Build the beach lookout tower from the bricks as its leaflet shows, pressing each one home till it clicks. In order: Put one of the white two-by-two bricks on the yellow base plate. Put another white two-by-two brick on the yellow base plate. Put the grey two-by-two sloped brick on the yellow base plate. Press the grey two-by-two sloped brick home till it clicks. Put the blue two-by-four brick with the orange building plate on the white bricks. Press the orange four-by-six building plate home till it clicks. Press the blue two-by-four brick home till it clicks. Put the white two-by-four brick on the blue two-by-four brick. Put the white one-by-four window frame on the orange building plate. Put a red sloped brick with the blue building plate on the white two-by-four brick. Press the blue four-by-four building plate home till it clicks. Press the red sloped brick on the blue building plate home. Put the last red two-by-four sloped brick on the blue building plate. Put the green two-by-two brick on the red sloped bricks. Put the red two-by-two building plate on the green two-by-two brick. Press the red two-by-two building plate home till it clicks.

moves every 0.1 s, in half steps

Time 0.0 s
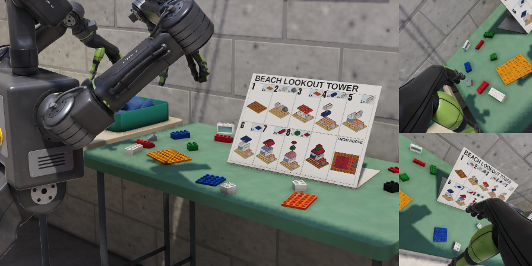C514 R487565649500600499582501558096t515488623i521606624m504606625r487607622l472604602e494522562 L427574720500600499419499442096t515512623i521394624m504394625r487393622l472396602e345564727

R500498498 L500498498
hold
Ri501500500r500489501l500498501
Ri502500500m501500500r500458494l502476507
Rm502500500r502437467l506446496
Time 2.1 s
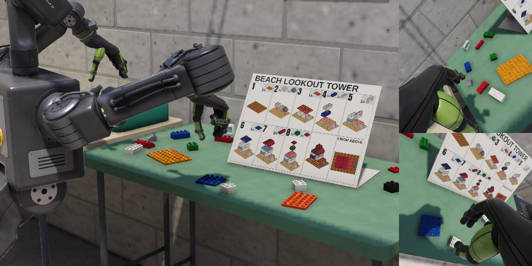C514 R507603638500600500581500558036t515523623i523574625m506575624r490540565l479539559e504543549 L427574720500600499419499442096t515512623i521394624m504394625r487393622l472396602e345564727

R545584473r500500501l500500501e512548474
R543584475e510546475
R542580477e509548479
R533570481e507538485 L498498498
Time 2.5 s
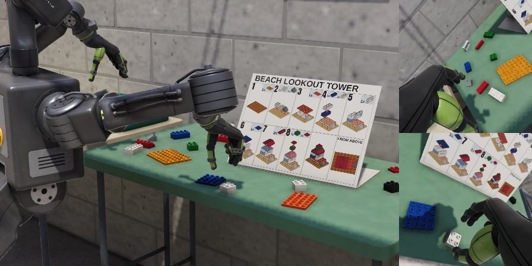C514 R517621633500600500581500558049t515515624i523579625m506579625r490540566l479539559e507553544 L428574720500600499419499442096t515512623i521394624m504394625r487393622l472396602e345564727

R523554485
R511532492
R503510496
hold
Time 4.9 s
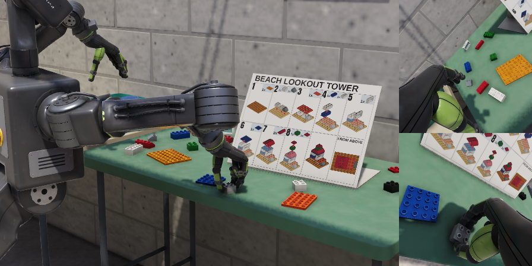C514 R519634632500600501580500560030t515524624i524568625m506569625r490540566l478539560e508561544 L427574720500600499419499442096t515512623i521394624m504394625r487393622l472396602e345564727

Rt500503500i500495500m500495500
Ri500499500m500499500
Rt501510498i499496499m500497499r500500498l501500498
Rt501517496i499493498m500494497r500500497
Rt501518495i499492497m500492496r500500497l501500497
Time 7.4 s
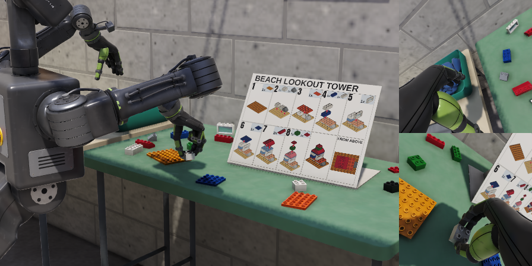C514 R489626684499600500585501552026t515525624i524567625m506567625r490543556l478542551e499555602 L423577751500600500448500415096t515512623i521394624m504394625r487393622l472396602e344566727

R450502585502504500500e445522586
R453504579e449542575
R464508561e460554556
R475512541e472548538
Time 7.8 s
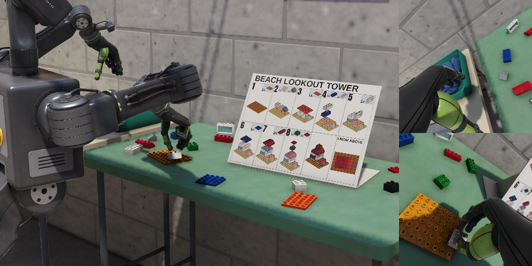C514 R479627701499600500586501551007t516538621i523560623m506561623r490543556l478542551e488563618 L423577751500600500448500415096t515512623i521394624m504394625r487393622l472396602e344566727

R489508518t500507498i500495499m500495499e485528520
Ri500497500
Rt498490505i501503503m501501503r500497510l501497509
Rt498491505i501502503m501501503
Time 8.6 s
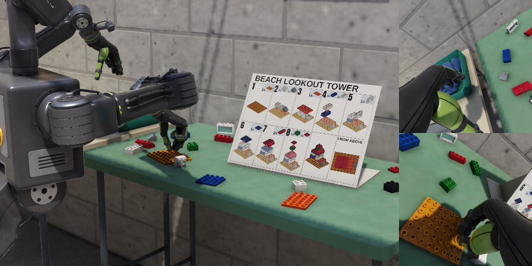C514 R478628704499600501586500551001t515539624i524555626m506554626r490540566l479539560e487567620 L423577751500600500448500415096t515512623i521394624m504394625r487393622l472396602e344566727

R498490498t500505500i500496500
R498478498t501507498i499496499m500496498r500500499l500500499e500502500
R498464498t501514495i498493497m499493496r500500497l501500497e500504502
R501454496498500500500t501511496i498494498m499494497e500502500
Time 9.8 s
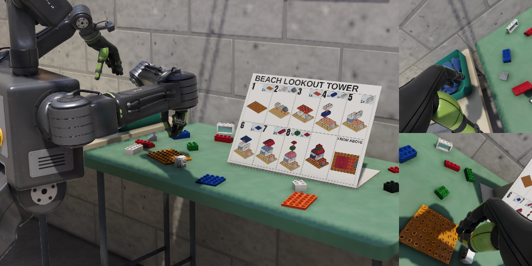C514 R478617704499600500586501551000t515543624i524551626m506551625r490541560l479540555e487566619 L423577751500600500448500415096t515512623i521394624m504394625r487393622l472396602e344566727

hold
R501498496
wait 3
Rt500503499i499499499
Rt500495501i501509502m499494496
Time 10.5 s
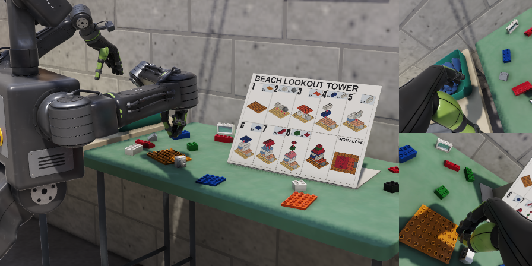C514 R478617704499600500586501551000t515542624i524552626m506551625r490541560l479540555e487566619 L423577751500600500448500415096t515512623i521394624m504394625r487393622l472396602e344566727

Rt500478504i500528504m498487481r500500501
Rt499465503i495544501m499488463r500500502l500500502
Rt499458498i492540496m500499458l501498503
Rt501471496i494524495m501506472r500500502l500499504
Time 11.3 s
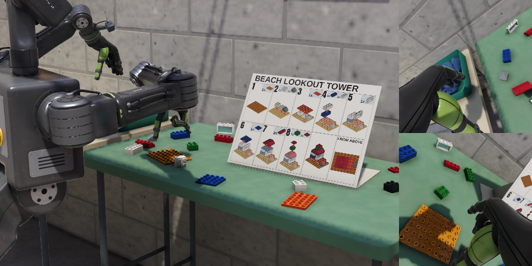C514 R478617704499600500586501551071t515488623i516606624m506543574r490541565l478539559e487566619 L423577751500600500448500415096t515512623i521394624m504394625r487393622l472396602e344566727

Rr500499501 B498503500
Rr500499501 B493512500
R496496497500500498500 B485525500
B478536500
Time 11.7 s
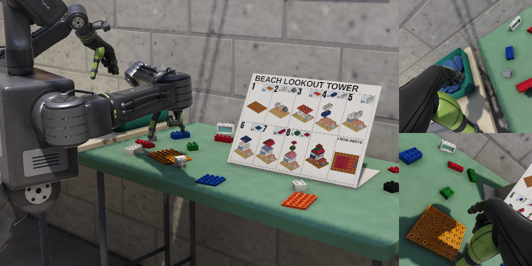C514 R472617706499600500586500551072t515488623i516606623m506543574r490540566l478539559e482566622 L417577753499600500448500415096t515512623i521394624m504394625r487393622l472396602e338566729

B473545500
B470550500
B469552500
B470550500
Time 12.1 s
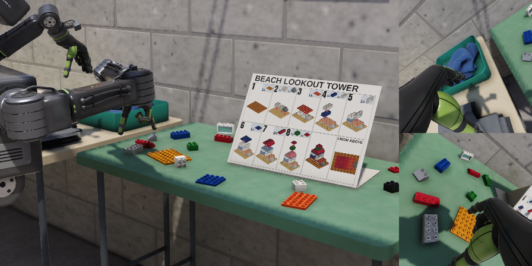C514 R447617717500600500586500551072t515488623i516606623m506543574r490540566l479539559e459566631 L392577764500600500448500415096t515512623i521394624m504394625r487393622l472396602e316567739

B473545500
B477538500
B482529500
B489518500
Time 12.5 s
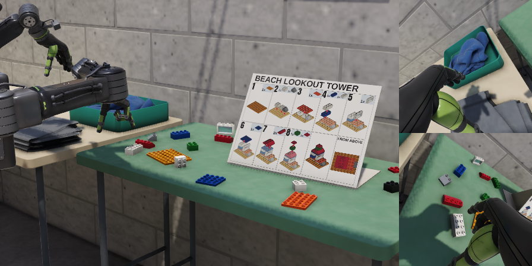C514 R430617724500600500586500551072t515488623i516606623m506543574r490540566l479539559e441566639 L375577771500600500448500415096t515512623i521394624m504394625r487393622l472396602e298566747

hold
hold
L507498497 B500500500
hold
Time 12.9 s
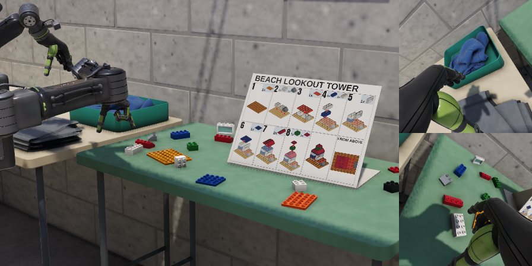C514 R431617724500600500586500551072t515488623i516606623m506543574r490540566l479539559e440566639 L377577771499600500448500415096t515512623i521394624m504394625r487393622l472396602e297566748

R496498497t500512501i500482502
R512498486
R544502469508502503500t500514501i500485501
R569506452515502507500t499512500i499488500
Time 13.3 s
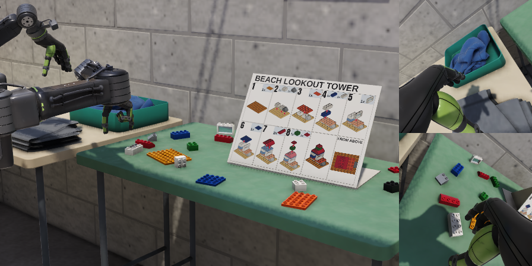C514 R436617720499600503586499550047t515502625i516586626m506543574r490540566l479539559e443567636 L375577772500600500448500415096t515512623i521394624m504394625r487393622l472396602e296566748

R580506442522504512500t500512500i500490500
R578506444530504515500t500511500i500496500e566528395
R572506447534504516500t500504500i500498500e556526392
R570506447534504516500t500503500
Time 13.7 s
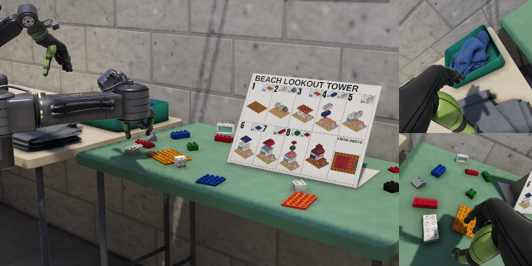C514 R452619709489596525588498548033t515513625i515579626m506543574r490540566l479539559e457573614 L375577771500600500448500415096t515512623i521394624m504394625r487393622l472396602e296567748

R572506447534504518500t500499500i500497500
R574506447534504518500t501507499i501491499m500500498r500500499l500500499
R574508447534504518500t500503500i500497500m500501500r499500500l501500500
R574510447534504518500t500501500i500503500m500500501e504534403
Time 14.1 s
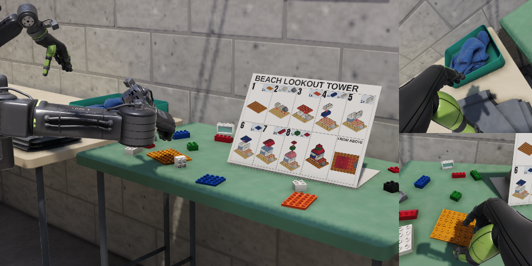C514 R468621699477584549590498544026t515517624i516574625m506544573r490540566l479539559e462582590 L375577771500600500448500415096t515512623i521394624m504394625r487393622l472396602e296567748

R574510445532504517500i499505500r500500501l500500501e498522413
R578514444528504517500
R574518447522504514500t500499500
R555518460513502506500
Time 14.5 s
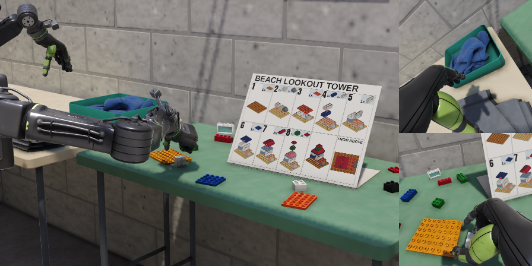C514 R483624689470571564591500542030t515516624i515578625m506543575r490540566l478539560e461586573 L375577771500600500448500415096t515512623i521394624m504394625r487393622l472396602e296567748

R532516477
R512508490
hold
hold
hold
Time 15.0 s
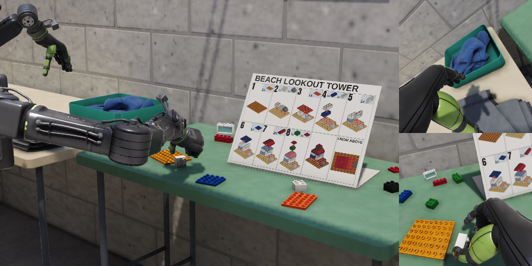C514 R486626687470571564591500542030t515516624i515578625m506543575r490540566l478539560e461587571 L375577771500600500448500415096t515512623i521394624m504394625r487393622l472396602e296567748

hold
hold
R498498500
hold
R498498500
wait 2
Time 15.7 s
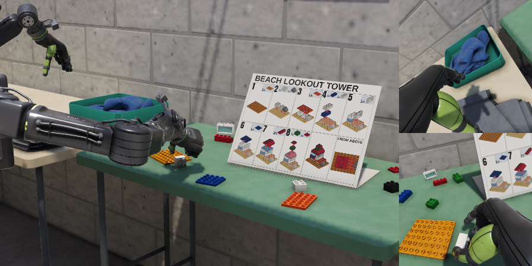C514 R486626687470571564591500542030t515516624i515578625m506543575r490540566l478539560e461587571 L375577771500600500448500415096t515512623i521394624m504394625r487393622l472396602e296567748

R496508499500498502500
R494520501499496504500
R494530501499494504500
R496532499499494504500
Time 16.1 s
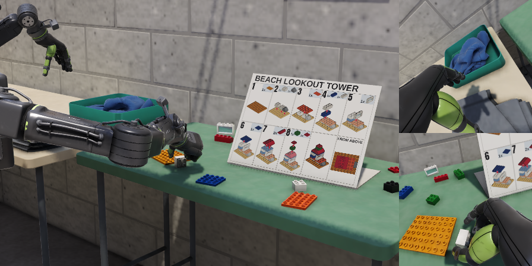C514 R485630688467570563590502544030t515516624i515578625m506543575r490540566l478539560e461589572 L375577772500600500448500415096t515512623i521394624m504394625r487393622l472396602e296567748

R498528500
R498522500
R500512498
R501504496
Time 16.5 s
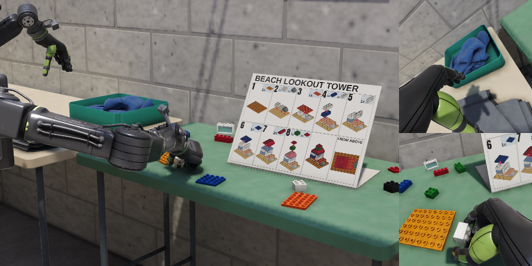C514 R484636688466570562589503546030t515516624i515578625m506543575r490540566l478539560e460591573 L375577772500600500448500415096t515512623i521394624m504394625r487393622l472396602e296567748

hold
Rt500505500i500495500
hold
Rt500505500i500495500
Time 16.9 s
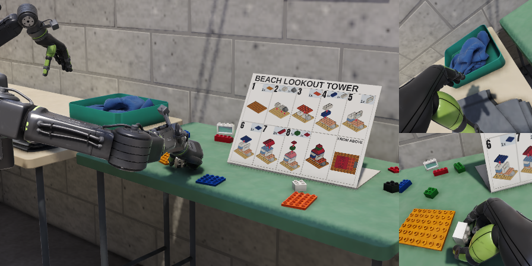C514 R484636688466570562589503545025t515519624i515574625m506543574r490540566l478539560e460591573 L375577771500600500448500415096t515512623i521394624m504394625r487393622l472396602e296567748

Rt500504500i500495500
Rt500504500i500495500
Rt500504500i500495500
Rt500504500i500495500
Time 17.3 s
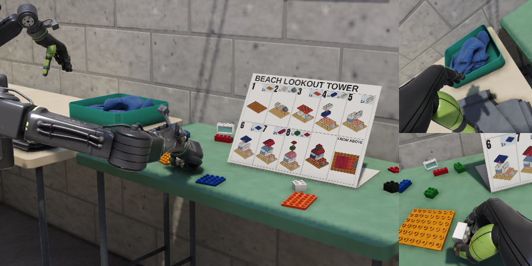C514 R484636688466570562589503545018t515524624i515569625m506543574r490540566l478539560e460591573 L375577772500600500448500415096t515512623i521394624m504394625r487393622l472396602e296567748

Rt500504500i500495500
Rt500503499i500496499r500500499
Rt500510497i501490497m500500498r500500497l501500498
Rt501516495i502485495m500500497
Rt501517495i502484495m500500497r500500497l501500497
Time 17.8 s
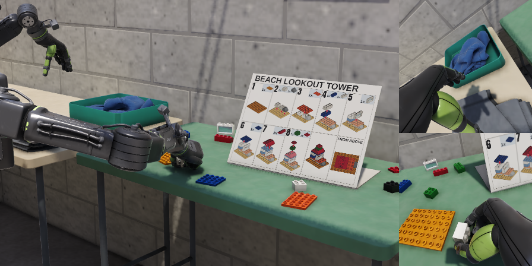C514 R484636688466570562589503545014t515526624i515567625m506543572r490540564l479539558e460591573 L375577772500600500448500415096t515512623i521394624m504394625r487393622l472396602e296567748

Rt501517496m500500497r500500497
Rm500500497r500500497l500500497
Rm500500497r500500497
Rm500500497r500500497l500500498
Rm500500497r500501497l500501498
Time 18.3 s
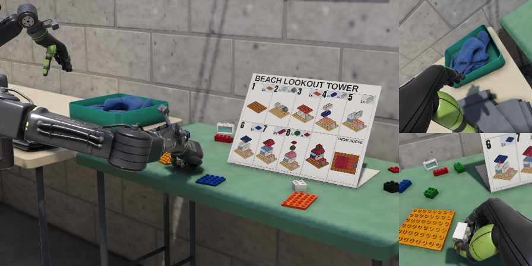C514 R484636688466570562589503545014t515526624i515567625m506543567r490540559l479540554e460591573 L375577772500600500448500415096t515512623i521394624m504394625r487393622l472396602e296567748

R498494500
R498482500m500500497l500501498
R498472498496498497500r499501498l500501498
R498476498485498493500e507472509
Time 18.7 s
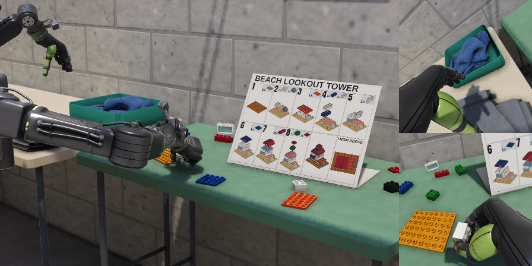C514 R484632687466572560589503546014t515526624i515567625m506543564r490541557l478541552e460589573 L375577771500600500448500415096t515512623i521394624m504394625r487393622l472396602e296567748

R498484502476500488500m500501499r500501499l500501499e509466522
R495490503470500483500
R495492503467500480500m500501499r500502500
R495494503466500482500
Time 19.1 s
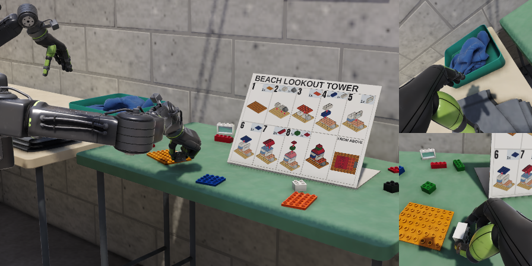C514 R484631688476588542589502545015t515526624i515567625m506544563r490543556l478542551e462583579 L375577772500600500448500415096t515512623i521394624m504394625r487393622l472396602e296567748

R495496503470500483500
R495498503468500483500
R495498503468500483500
R495498505466498482500
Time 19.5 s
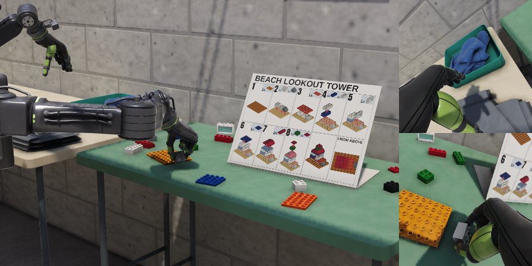C514 R484631688488597520589502545015t515526624i515567625m506545563r490543556l478542551e463578588 L375577772500600500448500415096t515512623i521394624m504394625r487393622l472396602e296567748

R495498505466498482500
R495498505466500482500e492470560
R495498503466500482500
R495498503466500482500
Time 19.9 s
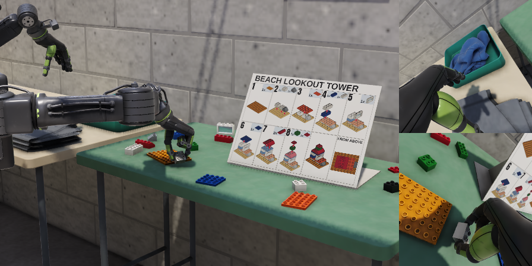C514 R484631688501600495589502545015t515526624i515567625m506545563r490543556l478542551e461572601 L375577772500600500448500415096t515512623i521394624m504394625r487393622l472396602e296567748

R495498505466498482500
R495498505467498480500
R495500505467500480500
R497500506466500482500
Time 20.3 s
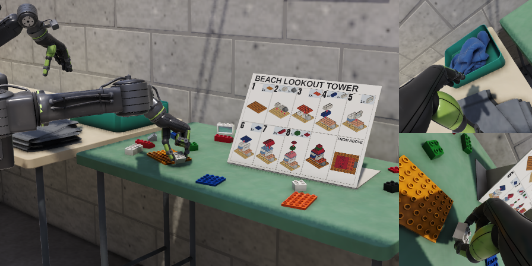C514 R483631689515594470589501545015t515526624i515567625m506545563r490543556l478542551e457570614 L375577772500600500448500415096t515512623i521394624m504394625r487393622l472396602e296567748

R497500504466500482500
R495502503466500482500
R495504503466498482500
R497506504466498482500e460506560
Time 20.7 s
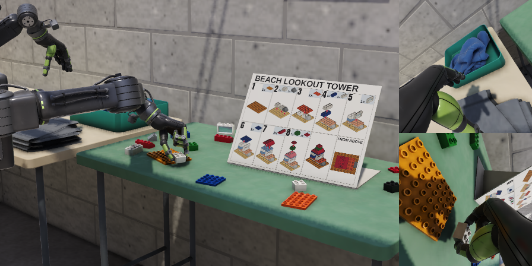C514 R483632689527581447589501546015t515526624i515567625m506545563r490543556l478542551e450570627 L375577772500600500448500415096t515512623i521394624m504394625r487393622l472396602e296567748

R498506502468500483500
R498512502480500489500
R498520500491500494500
R501514496496500497500
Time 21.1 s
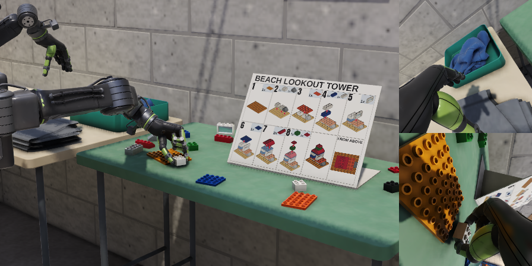C514 R483634690532571437589500546015t515526624i515567625m506545563r490543556l478542551e444573635 L375577772500600500448500415096t515512623i521394624m504394625r487393622l472396602e296566748

hold
R498498498
hold
R498500498
R498502498e500514500
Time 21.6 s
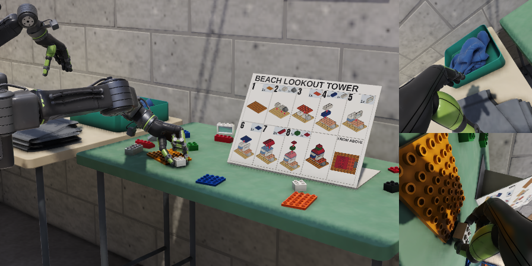C514 R483635690532571437589500546015t515526624i515567625m506545563r490543556l478542551e443574635 L375577772500600500448500415096t515512623i521394624m504394625r487393622l472396602e296566748

R500504498500500498500e500522498
R501506496e500520500
R501504496e500516502
R500504498e498514500
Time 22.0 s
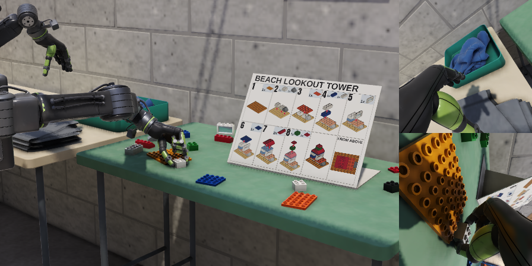C514 R483636690533570437589500546015t515526624i515567625m506545563r490543556l478542551e444578635 L375577772500600500448500415096t515512623i521394624m504394625r487393622l472396602e296567748

R500506498e498516500
R500498498e497498504
Re497494504
hold
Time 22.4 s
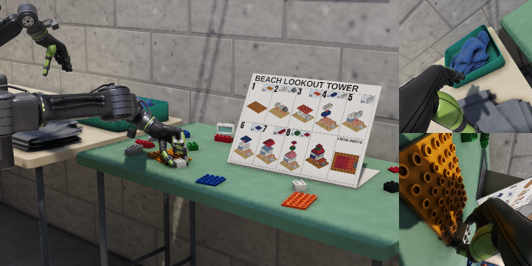C514 R483636690533570437589500546015t515526624i515567625m506545563r490543556l478542551e444578635 L375577772500600500448500415096t515512623i521394624m504394625r487393622l472396602e296567748

R499498496
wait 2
Rt501513497i502487497
Rt501505499i501495499
Rt500499500i500501500
Rt500497500i500503500
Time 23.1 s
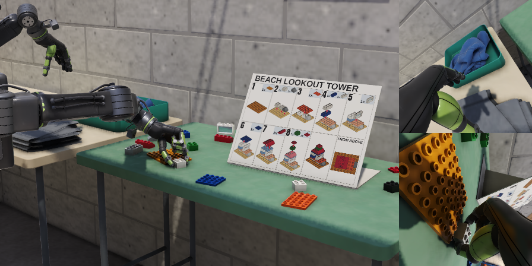C514 R483636690533570437589500546017t515524624i515569625m506545563r490543556l478542551e444578635 L375577772500600500448500415096t515512623i521394624m504394625r487393622l472396602e296566748

Rt500495500i500504500
Rt500491500i500510500m500499505r500500503l500500502
Ri500508500m500500506r500498506l501498505
Rt500496500m500500506r500499504l500499503
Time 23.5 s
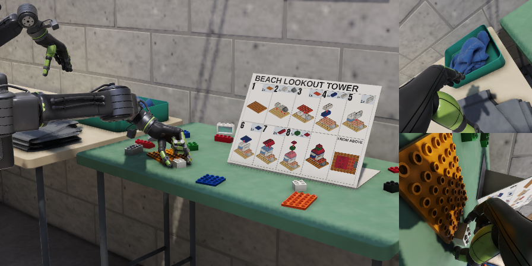C514 R483636690533570437589500546030t514516624i515578625m506544568r490542561l478541555e444578635 L375577772500600500448500415096t515512623i521394624m504394625r487393622l472396602e296566748

Rm500500506r500497504l501498504
Rm500499505r500498504l500499504
Rl501499503
Rr500500502l500500502
Rm500500501
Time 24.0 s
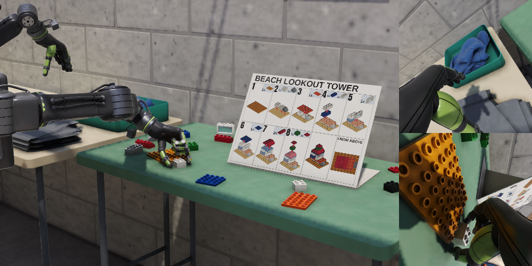C514 R483636690533570437589500546030t514515624i515578625m506543574r490540565l478539559e444578635 L375577772500600500448500415096t515512623i521394624m504394625r487393622l472396602e296566748

hold
Rr500500501
hold
hold
hold
R501498496
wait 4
R498494498
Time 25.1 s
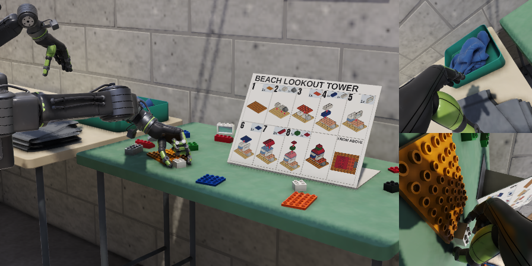C514 R484636689533570437589500546030t514515624i515578625m506543574r490540566l478539559e444578635 L375577772500600500448500415096t515512623i521394624m504394625r487393622l472396602e296566748

R498478498
R500460498
R500450498
R499452496
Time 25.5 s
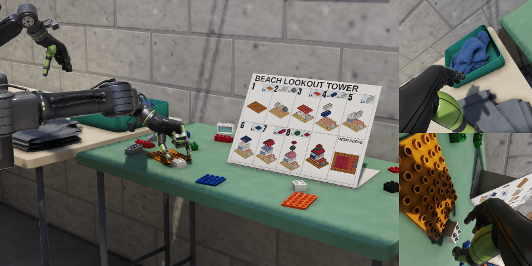C514 R484629690533570437589499546030t514515624i515578625m506543574r490540566l478539559e445574634 L375577772500600500448500415096t515512623i521394624m504394625r487393622l472396602e296566748

R499470496
R498488498
hold
hold
hold
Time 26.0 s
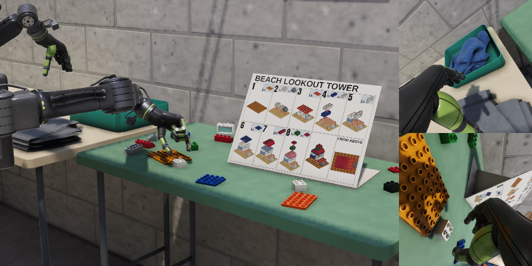C514 R483626689533570437589500546030t514515624i515578625m506543574r490540566l478539559e445572633 L375577772500600500448500415096t515512623i521394624m504394625r487393622l472396602e296566748

Rt501497501i501504501m500500504
Rt500489502i503513502m499505523
Rt500480500i505522500m499529543
R500498498t500478498i507520498m500554543
